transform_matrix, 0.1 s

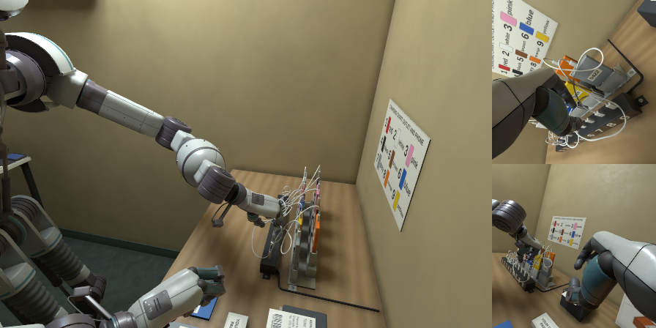R 583 -388 226, 49 52 -70, 75 15 64, 9, tips 24 37 133, 26 79 135, 8 54 93. L 765 -60 143, 24 44 -87, -96 20 -17, 11, tips 21 -36 153, 23 -82 155, 9 -54 93. Base. Camera 613 -796 718, 9 90 -44, 100 -9 2
right matrix: -0.436 0.755 0.491 0.583 0.842 0.149 0.519 -0.388 0.319 0.639 -0.700 0.226; gripper: 0.009; thumb: 0.024 0.037 0.133; index: 0.026 0.079 0.135; middle: 0.008 0.054 0.093
left matrix: -0.097 -0.965 0.244 0.765 -0.877 0.199 0.438 -0.060 -0.471 -0.171 -0.865 0.143; gripper: 0.011; thumb: 0.021 -0.036 0.153; index: 0.023 -0.082 0.155; middle: 0.009 -0.054 0.093
base: 0.000 0.000 0.000

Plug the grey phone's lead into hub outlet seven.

right matrix: -0.435 0.756 0.489 0.583 0.842 0.149 0.519 -0.388 0.319 0.638 -0.701 0.225; thumb: 0.024 0.038 0.133
left matrix: -0.097 -0.966 0.238 0.739 -0.876 0.197 0.441 -0.052 -0.473 -0.166 -0.865 0.161; thumb: 0.022 -0.036 0.153; index: 0.023 -0.080 0.155
